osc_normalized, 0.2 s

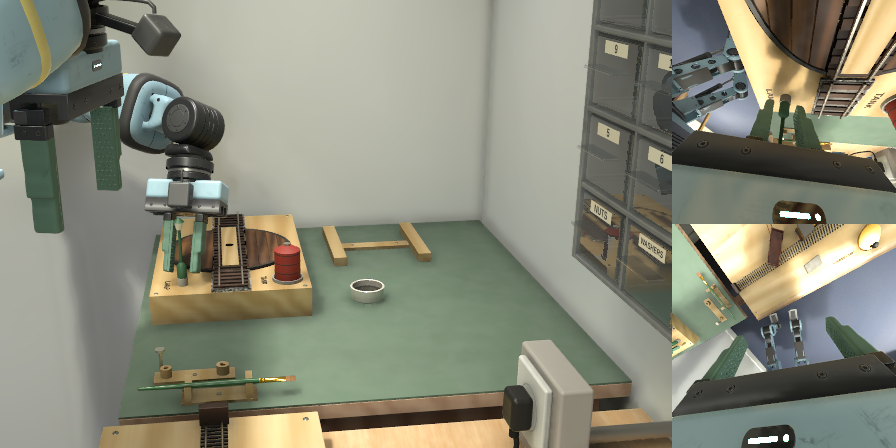R 422 -95 1119, 0 0 -100, 0 -100 0, 110. L 345 382 874, 0 -44 -90, 100 0 0, 29. Base. Camera 721 -743 1316, -13 94 -31, 99 13 0

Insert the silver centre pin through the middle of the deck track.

[0.000, 0.000, 0.000, 0.000, 0.000, 0.000, -1.00, 0.000, 0.001, 0.150, 0.000, 0.000, 0.000, 0.48, 0.000, 0.000, 0.000]
